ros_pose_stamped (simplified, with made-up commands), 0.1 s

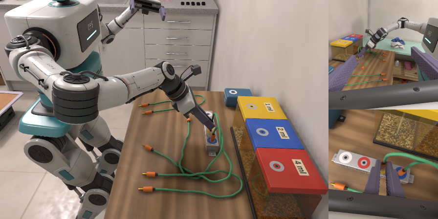R 582 -168 65, 63 13 -77, 19 -98 -1, 12. L 312 279 306, 19 -98 -7, -95 -20 24, 128. Base. Camera 482 -857 603, -7 81 -58, 100 9 1
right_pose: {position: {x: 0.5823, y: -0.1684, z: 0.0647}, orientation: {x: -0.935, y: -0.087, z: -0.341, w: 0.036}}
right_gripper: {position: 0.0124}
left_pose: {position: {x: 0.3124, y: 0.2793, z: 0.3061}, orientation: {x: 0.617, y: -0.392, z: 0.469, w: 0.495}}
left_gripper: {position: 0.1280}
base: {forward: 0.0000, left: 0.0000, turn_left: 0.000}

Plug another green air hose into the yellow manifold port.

right_pose: {position: {x: 0.5820, y: -0.1683, z: 0.0576}, orientation: {x: -0.936, y: -0.087, z: -0.339, w: 0.036}}
right_gripper: {position: 0.0004}
left_pose: {position: {x: 0.3124, y: 0.2793, z: 0.3060}, orientation: {x: 0.617, y: -0.392, z: 0.469, w: 0.495}}
base: {forward: 0.0001, left: 0.0000, turn_left: 0.000}
